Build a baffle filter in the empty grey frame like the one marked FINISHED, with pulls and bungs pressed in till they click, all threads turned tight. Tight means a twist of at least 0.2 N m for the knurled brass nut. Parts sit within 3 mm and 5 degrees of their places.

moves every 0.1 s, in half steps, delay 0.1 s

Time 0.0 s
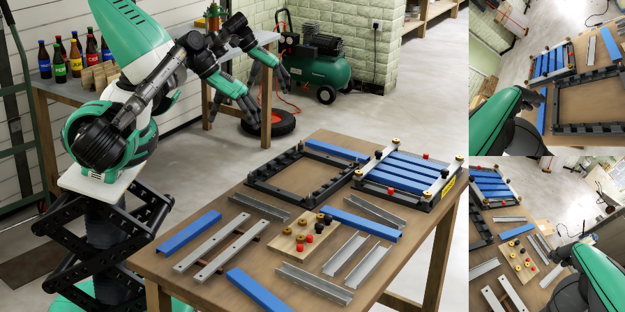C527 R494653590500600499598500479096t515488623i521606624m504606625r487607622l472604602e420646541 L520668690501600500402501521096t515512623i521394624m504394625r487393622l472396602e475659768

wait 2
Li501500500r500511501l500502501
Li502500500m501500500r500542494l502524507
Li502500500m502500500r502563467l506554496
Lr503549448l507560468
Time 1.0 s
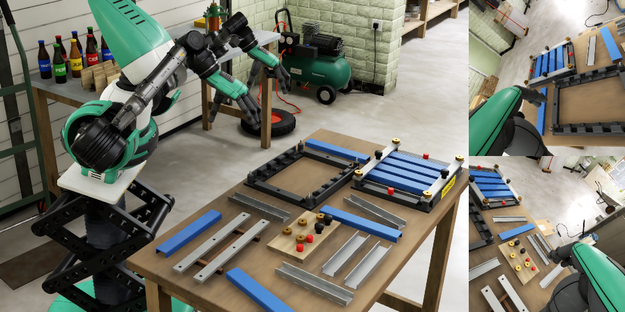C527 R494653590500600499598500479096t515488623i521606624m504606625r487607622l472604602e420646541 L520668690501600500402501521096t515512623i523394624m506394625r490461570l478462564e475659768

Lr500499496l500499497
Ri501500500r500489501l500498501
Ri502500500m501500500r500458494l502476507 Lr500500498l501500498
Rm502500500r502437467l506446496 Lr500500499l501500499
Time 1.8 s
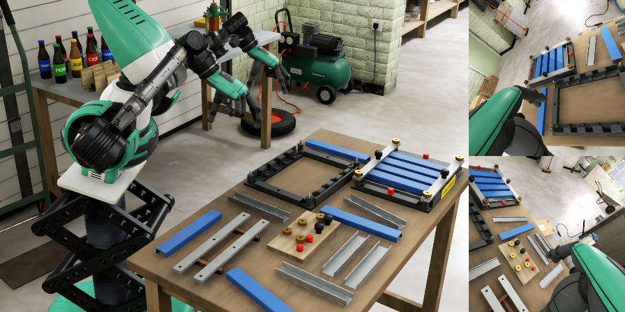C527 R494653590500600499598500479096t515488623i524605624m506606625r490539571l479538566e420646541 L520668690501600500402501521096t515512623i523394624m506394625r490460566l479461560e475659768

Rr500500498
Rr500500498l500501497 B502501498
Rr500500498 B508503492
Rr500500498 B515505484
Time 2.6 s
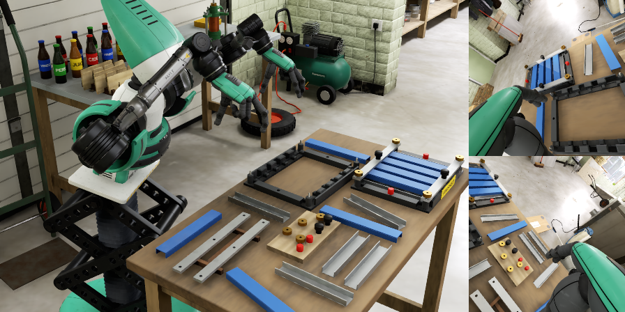C527 R500653583500600499595500469096t515488623i524605624m506606625r490540567l479539560e422646540 L535668679501600500405501531096t515512623i523394624m506394625r490460566l479461560e498659762

B536512462
B535511463
B533510465
B528509470
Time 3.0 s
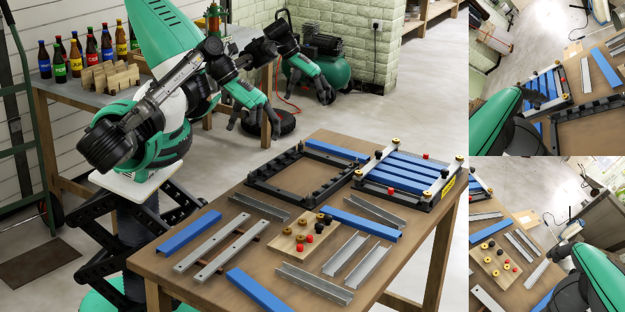C527 R506654573499600499591500459096t515488623i524605624m506606625r490540567l479539560e424646539 L553669664500600500409501541096t515512623i523394624m506394625r490460566l479461560e524659751

B523508476
B516506483
B509503490
hold
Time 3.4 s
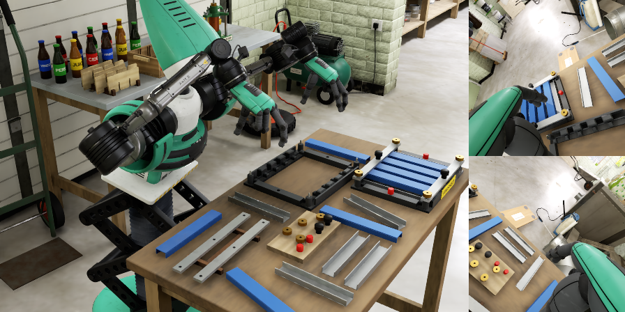C527 R509654568499600499589500454096t515488623i524605624m506606625r490540567l479539560e424646539 L560669657500600500411500546096t515512623i523394624m506394625r490460566l479461560e536659745

R494498501
hold
hold
hold
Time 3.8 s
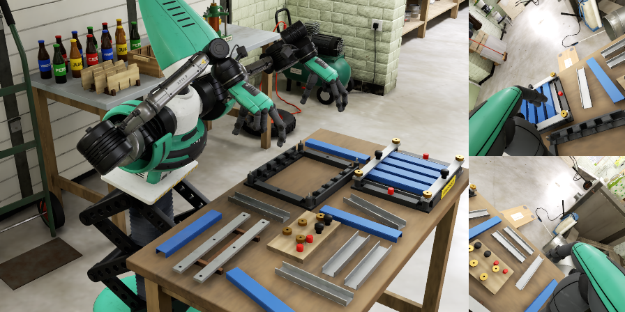C527 R508653568500600499589500454096t515488623i524605624m506606625r490540567l479539560e424646539 L559668656501600500411501546096t515512623i523394624m506394625r490460566l479461560e537659744

hold
hold
hold
R506506499t500505501i500491501m500494500 L503504496500504500500t500495501i500509501m500506500
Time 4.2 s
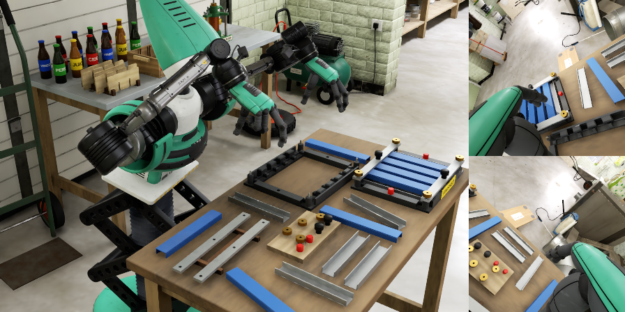C527 R508653568499600499589500454096t515488623i524605624m506606625r490540567l479539560e424646539 L560668656501600500411501546096t515512623i523394624m506394625r490460566l479461560e537659744

R518518495t500511501i500486501m500489500 L506512490499510498500t500489501i500514501m500511500
R536534490500502500500t500511501i500487500m500488500 L512520485501518497500t500489501i501513500m500512500
R549550486500504500500t500513500i500489500m500488500 L516526478502524495500t500487500i501511500m500512500
R561562484500504500500t500512500i500488500m500488500 L520530474501530493500t500488500i500512500m500512500
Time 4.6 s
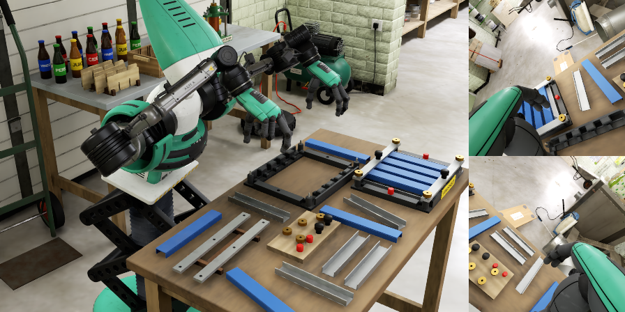C527 R514659566499600499588500453078t515499624i524590625m506594625r490540567l479539560e426647538 L562672654502600500416502555078t515501624i524410625m506406625r490460566l479461560e537661744

R569568482500506500500t500512500i500488500m500488500 L521534471499536494500t500488500i500513500m500512500
R573570480499506498500t500512500i500495500m500488500e538508500 L521536471499538494500t500488500i500505500m500512500
R573572480499504498500t500504500i500496500m500495500e539508502 L521536471501536493500t500496500i500504500m500505500
R573572480499504498500t500503500m500496500 L521534471501536493500t500497500m500504500
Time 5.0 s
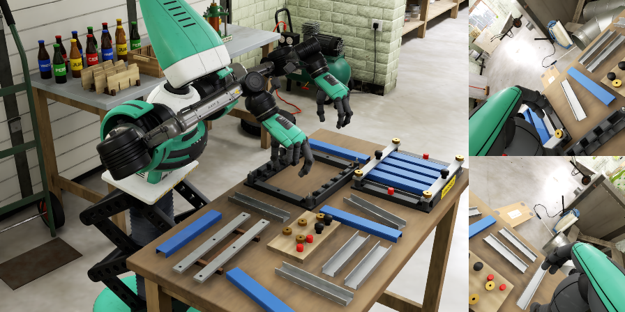C527 R531676562499600499586501450049t515515624i524578625m506578625r490540567l479539560e436650538 L567680647508600499436505577049t515485624i524422625m506422625r490460566l479461560e538665744

R573574480499506498500t500499500i500499500m500499500 L521536471499538494500t500501500i500501500m500501500
R575572479499506498500t501515498i499493499m500492498r500500498l500500499 L521534471499536494500t501485498i499507499m500508498r500500499l500500499
R573572480501506497500t500502500i500499500m500499500r500500499l500499500 L521534471499536494500t500498500i500501500m500501500r501500500l500499500
R573572480501506497500t500511498i500495499m500495499r500500499l500500499e554516512 L521534471501538493500t500490498i500505499m500505499r500500499l500500499
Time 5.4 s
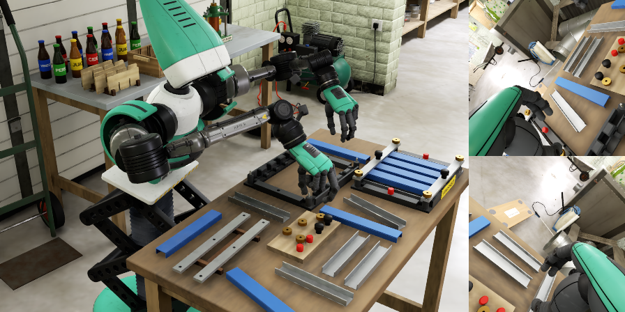C527 R545690558499600499585501447037t516521624i523574625m506574624r490540566l479539559e445653539 L572687641511599497457507590037t516479624i523427625m506426624r490460566l479461559e539668743

R573572480499506498500t499495501i501503501m500503501r500500501l500500501e557516518 L521536471501538493500t499505501i500497501m500497501r500500501l500500501e510510484
R575570479e560520520 L521536471499536494500
R574570482499504498500 L519534472499536494500
R573574480499506498500i500501500 L520536474501536493500t500502500i500499500
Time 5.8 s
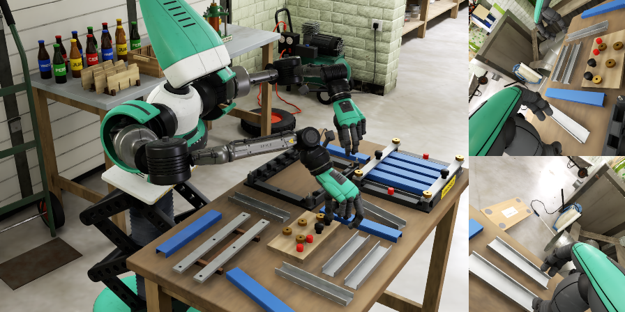C527 R561706553499600499583501444042t515519625i524576626m506576625r490540566l479539560e457657543 L576695634515599494484508598042t515481625i523424626m506424625r490460566l478461560e542671738

R573570480501506497500 L522532473500536491500
R563566483499506498500 L521534471499538494500
R552556487498504496500 L521534471499538494500
R531542490 L521536471501536493500
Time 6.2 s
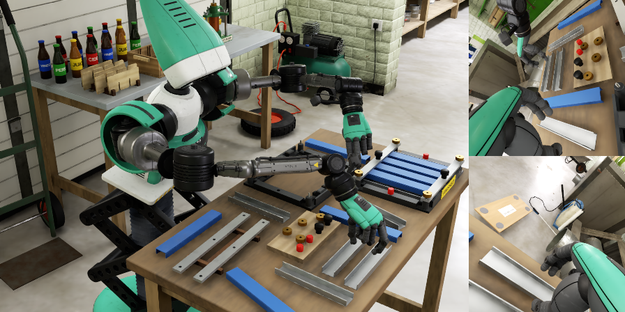C527 R575721550498600500581501441044t515517625i524576626m506576625r490540567l479539560e471664549 L581702628518598490512508599044t515482624i523424626m506424625r490460566l478461560e545676732

R513528495499502498500 L521534471500536491500
R505512497 L519534472500538491500e512510451
L519534472501538493500
L522534473501536493500
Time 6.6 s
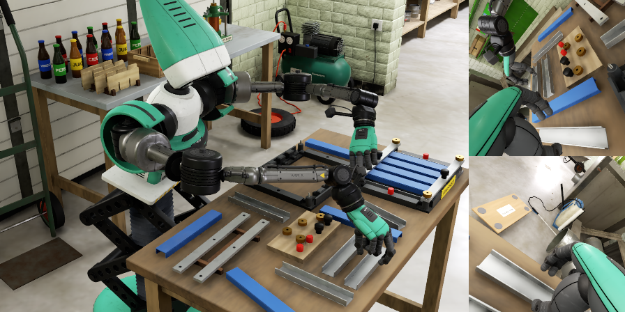C527 R579726548499600499580500440044t515517625i524576626m506576625r490540567l479539560e475668552 L587711621520597484543506590044t515483624i523424626m506424625r490460566l478461560e548680718

L522536473501536493500
L521534471501538493500
R498498501 L521534471501536493500
L518534475501532493500
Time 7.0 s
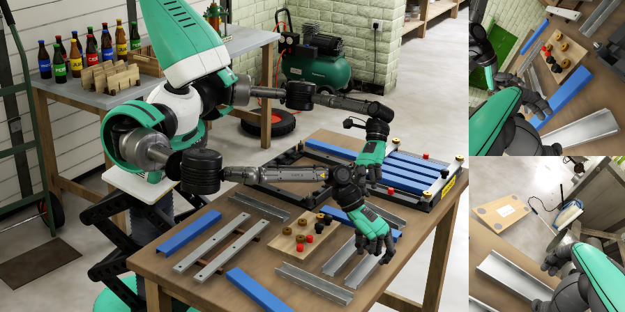C527 R579726548499600499580500440044t515517625i524576626m506576625r490540567l479539560e475668552 L592719614519596479566503575044t515483624i523424626m506424625r490460566l478461560e549682704

L515532481501528493500
L510526488500520496500
L506520495500512496500
L502512499501506497500
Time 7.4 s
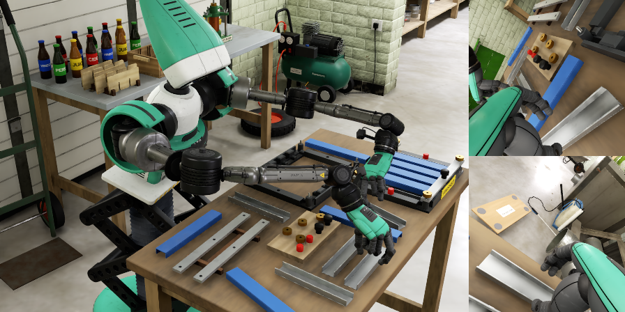C527 R578726548499600499580500440044t515517625i524576626m506576625r490540567l479539560e475668552 L594725611519595477577500564044t515483624i523424626m506424625r490460566l478461560e548683694

hold
L500498500
hold
hold
R498506501 L501506502
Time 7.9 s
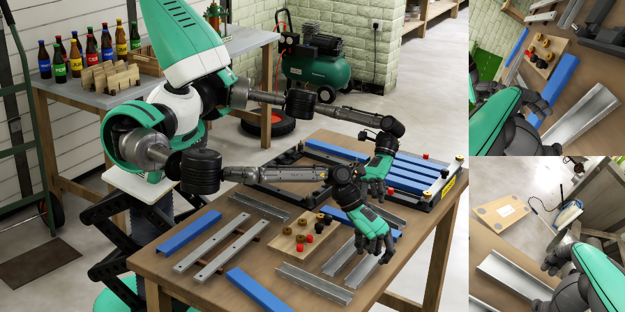C527 R578726548499600499580500440044t515517625i524576626m506576625r490540567l479539560e475668552 L594725611519595477578500563044t515483624i523424626m506424625r490460566l478461560e548683693

R495512503502500499500 L503514505498498501500
R496520502 L500522504
R498524501t500504500i500496500m500497500e503504501 L499524503t500497500i500504500m500503500
R500522500t500506500i500494500m500495500 L500522500t500495500i500506500m500505500
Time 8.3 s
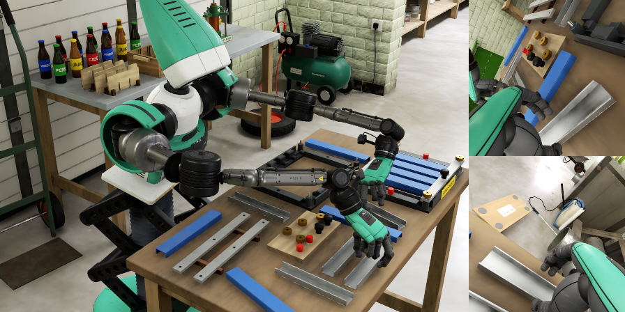C527 R578729549500600500580500440044t515518625i524576626m506576625r490540567l479539560e474669552 L595729612519595476577500563044t515482624i523424626m506424625r490460566l478461560e548685694

R500514500t500506500i500493500m500495500 L500514500t500495500i500506500m500505500
R498508501t500501500i500494500m500495500 L498506501t500495500i500506500m500505500
Rt500501500i500498500m500498500 L498502501t501500500i500502500m500502500
Rt501512497i499494498m500496498r500500498l500500499 Lt501489497i500506498m500504498r500500498l501500498
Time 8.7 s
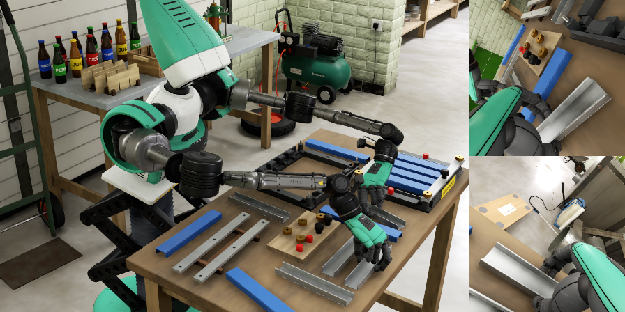C527 R578732549500600500580500440034t515521625i524570626m506570626r490540567l479539560e475670552 L595731611519595476577501563034t515478625i523430626m506430626r490460566l478461560e548686694

Rt502525493i498489497m500492497r500500497l501500497 Lt502478494i499511497m500509497r500500497l501500497
Rt503532489i498485495m500488495r500500497 Lt503470490i499515495m500513495r500500497
R502498499t503530490r500500497l501501497 L500500500t502472491r500500497l501500497
R500488500i498484495m499486495r500500497 L500490500t502472491i498516495m500514495r500500497
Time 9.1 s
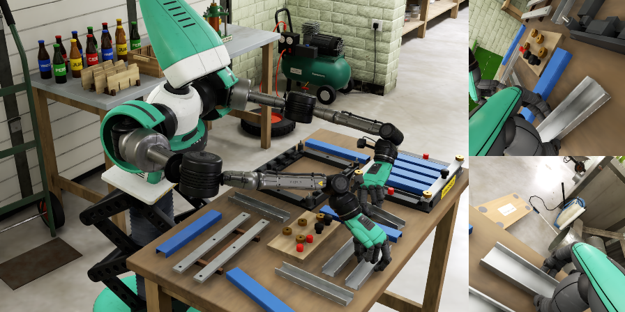C527 R578732549500600500580500440030t514524624i524569625m506570625r490540563l479539557e475670552 L594732611519595476577501563030t515476624i524431625m506431625r490460563l479461557e548686694

R500472500r500500497l500500498 L500474500i498516496r500500497l500500498
R499448503500496500500r500500497l500500498 L500446500t502479494i499512497m499510497r500500497l500500498e504472503
R495430512500490500500 L499422503t502480495i499511498m499509498l500500498e505462504
R486426534500480500500t504530490r500501497l500501498 L496408513500496500500t502478494i499512497m499510497r500499497l500499498e507460521
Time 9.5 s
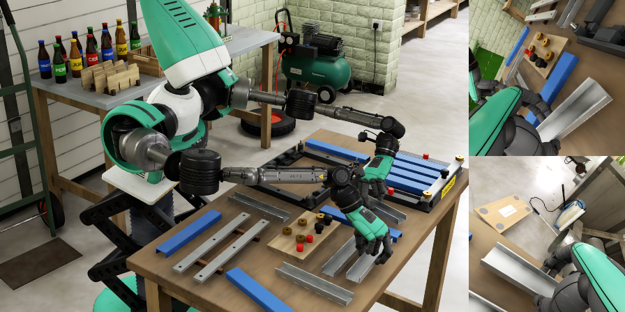C527 R578725549500600500581500442030t514524624i523569625m506570625r490540560l479540554e474668552 L595724612519595476577500563031t515477624i524431625m506431625r490460560l479461554e548684694

R478442561500470500500 L491408530500492500500t503475493i498514497m500511496l500499498
R473466582500464500500 L484434560500490500500t503472492i498515496m500513495
R469486591500462500500m500487496r500501498l500501498e479490486 L477464586500490500500t503471491r499499499l500499499
R468498594500464500500e484490490 L474486602501490502500i498516495l500499499
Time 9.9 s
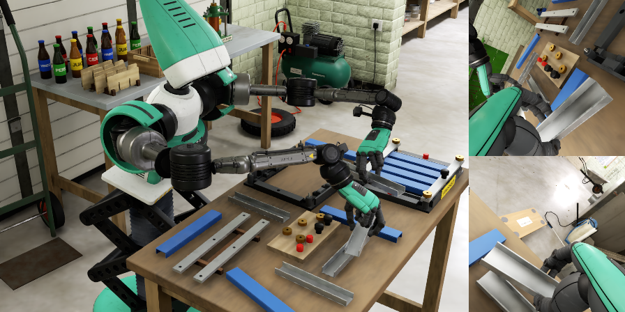C527 R573715563500600500592500462030t515524624i523569625m506569625r490541558l478541553e469663549 L592708621521595477573500568030t515476624i524431626m507431625r490459557l479460552e550677704

R468498594500464500500 L473496604501490502500r500499499
R467498592501464502500m500487495r499502499 L472500605501490502500
R467500592501464502500 L472502605501488502500
R468498594501464502500 L475504594501490502500t504471490r499499499
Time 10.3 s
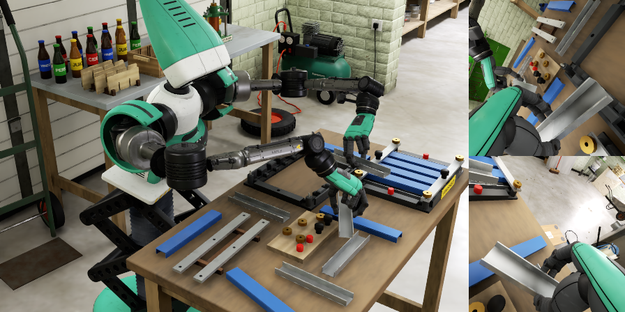C527 R566715583500600499599500488030t515524624i524569625m506570625r490542556l478542551e467662547 L586707643522595479568500574030t515476624i524432626m507431625r490458556l478459551e546679729

R468498594501464502500e507496505 L479508581501492502500
R468498594502464499500e508494507 L487512552
R467500592502464499500e511500508 L493516526501498502500
R467500592501462502500e518500513 L497510508
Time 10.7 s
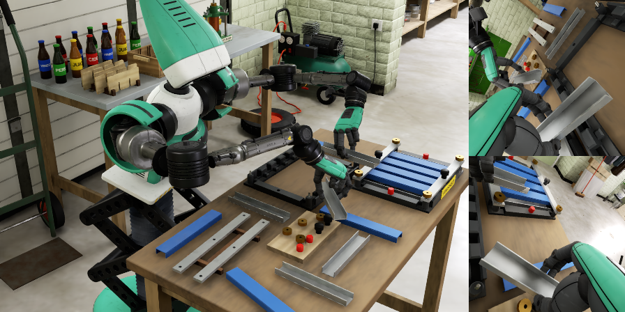C527 R559714604500600499599500516030t515524624i524569625m507569625r490543556l478542551e468661548 L583709658523595481564500577030t515476624i524431626m507431625r490458556l478459551e538680745

R469500591501462502500e522502516
R470498593500464500500e524500519
R468498594500464500500e528502524
R468498594502464499500e529502525
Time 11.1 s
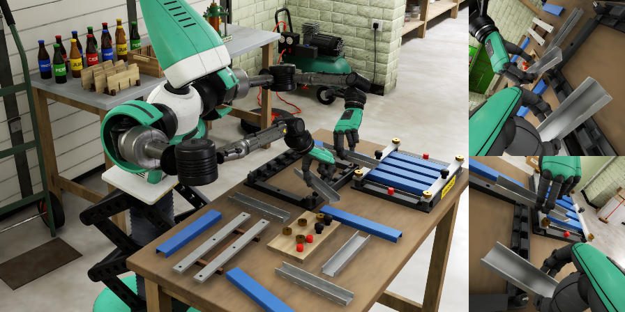C527 R552715624500600499591501542030t515524624i524569625m507569625r490543556l478542551e472662551 L582710659523596481564500577030t515476624i524431626m507431625r490458556l478459551e537680746

R467500592503464501500 L498500501
R467500592501464502500
R469504591500466500500
R474516579500468500500
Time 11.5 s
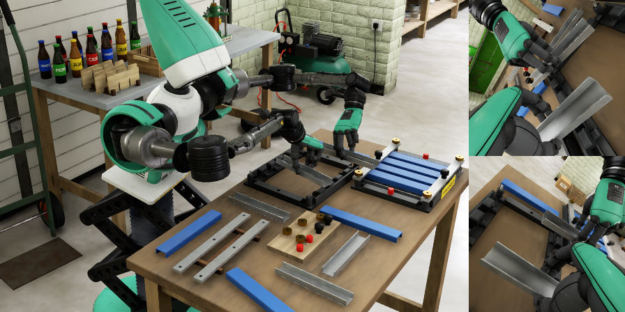C527 R545715644500600499576501565030t515524624i524569625m507569625r490543556l478542551e479662558 L582710659523596481564500577030t515476624i524431626m507431625r490458556l478459551e537680746

R478528561502474499500
R488532533502484499500e516516517
R497526511500492500500e505508506
R498514501
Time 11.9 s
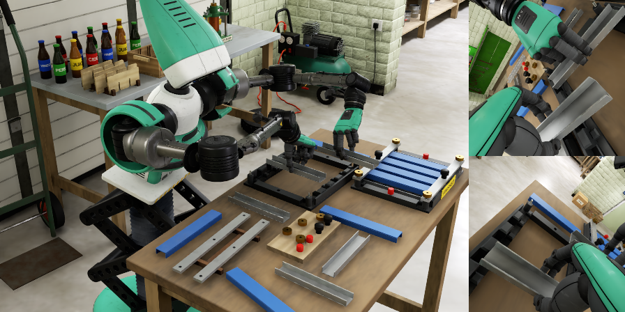C527 R542721655500600499564501577030t515524624i524569625m507569625r490543556l478542551e485666564 L582710659523596481564500577030t515476624i524431626m507431625r490458556l478459551e537680746

hold
hold
hold
R503506496502500499500
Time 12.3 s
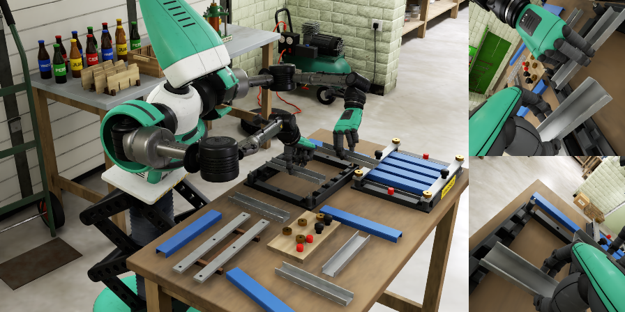C527 R542722655500600499563501577030t515524624i524569625m507569625r490543556l478542551e485666564 L582710659523596481564500577030t515476624i524431626m507431625r490458556l478459551e537680746

R503512496502502499500
R502516499
R500520500
R500524500
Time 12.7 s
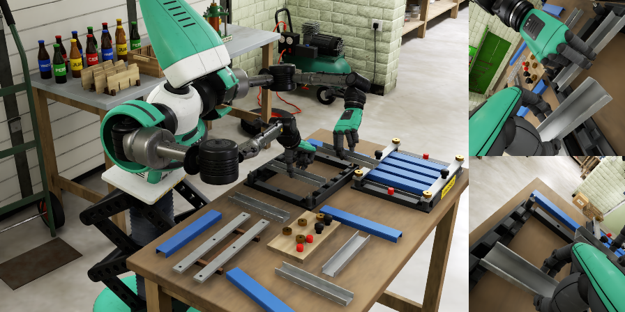C527 R542725655500600500564500577030t515524624i524569625m507569625r490543556l478542551e485668564 L582710659523596481564500577030t515476624i524431626m507431625r490458556l478459551e537680746

R500524500t503523493i499488497m499490497
R500518500t501508498i500496499m500497499
R499518498500500500500t499500500i500501500m500501500
R502512499t500501500
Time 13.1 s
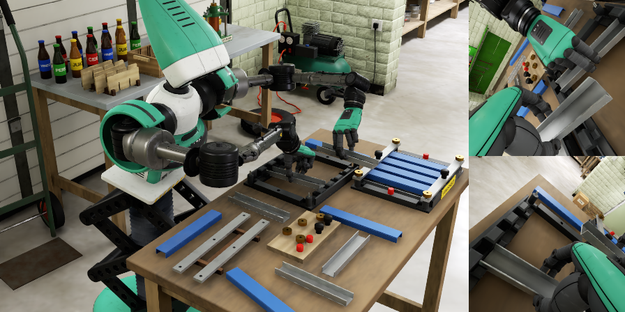C527 R542730655500600500564500577033t515523624i524570625m507570625r490543556l478542551e485671564 L582710659523596481564500577030t515476624i524431626m507431625r490458556l478459551e537680746

R500502500t500501500
Rt500505499i500499500r500497510l501497509
Rt501515497i499494499m500495499r500497509l501497507
Rt502525493i499488497m499490497r500499504l501499503
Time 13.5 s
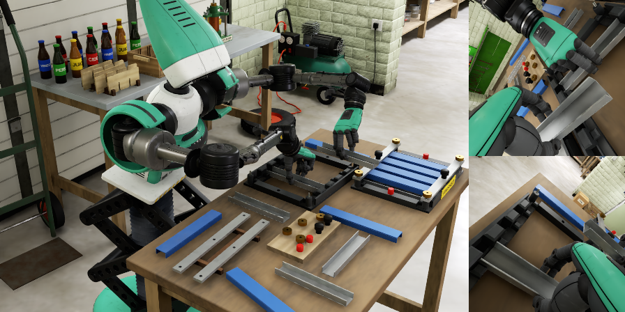C527 R542730655500600500564500577033t515523624i524571625m507571625r490540561l479539556e485671564 L582710659523596481564500577030t515476624i524431626m507431625r490458556l478459551e537680746

Rt503530490i498484496m499486495r500500497l501501497
Rt501515496i499493498m500493498r500500498l500500499
R499498498t500499500i500501500m500501500r500500501l500499501
Rt500498500i500502500m500502500r500500502l500500502
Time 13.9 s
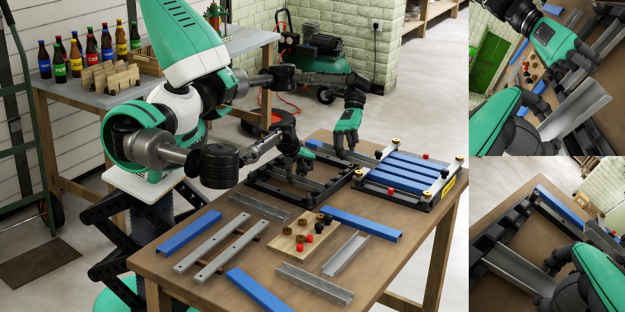C527 R542730655500600500564500577031t515524624i524570625m506570625r490540561l479539556e485671564 L582710659523596481564500577030t515476624i524431626m507431625r490458556l478459551e537680746

Rt500498500i500502500m500502500l500500501
Rt500498500i500502500m500502500
hold
Rm501500500r500500501
Rm500499500r500500502l501500501 Lt505471490m498514495r500499500
R500492500m500500501r500500502l501500502
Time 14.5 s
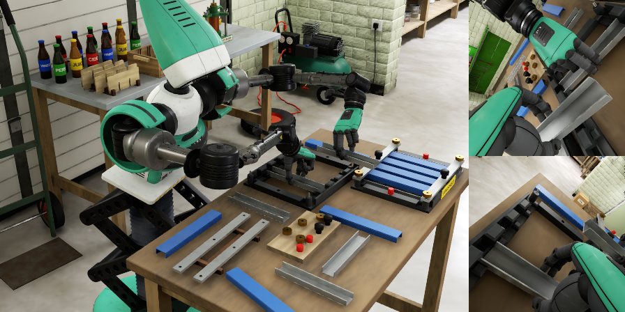C527 R542730655500600500564500577038t515521624i524573625m507573625r490540564l478539557e485671563 L582710659523596481564500577030t515476624i524431626m507431625r490458556l478459551e537680746

R498480501m500501500r500500502
R499458498t500497500i500503500m500503500 L494500501
R500434496e494464497 L482502505t502471490m500512495
R498424474498500496500 L462504509
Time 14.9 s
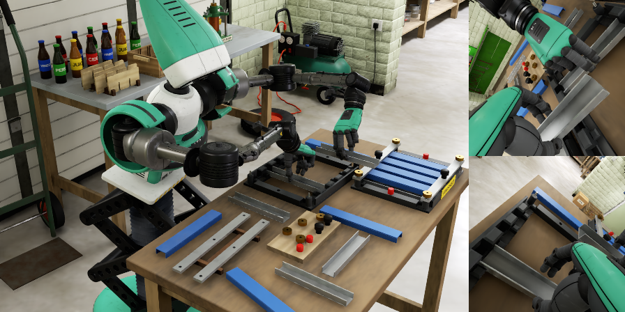C527 R542724654501600500564500577041t515519624i524575625m507575625r490540566l479539559e484667563 L581710659523596481564500577030t518476624i524431626m505432625r490457556l478459551e536680747

R496432441495498496500 L438508515499500498500
R495456412495498496500 L416514517
R497480395495500496500 L404518519t500471490
R496496389495500496500e436508443 L405522521500500500500
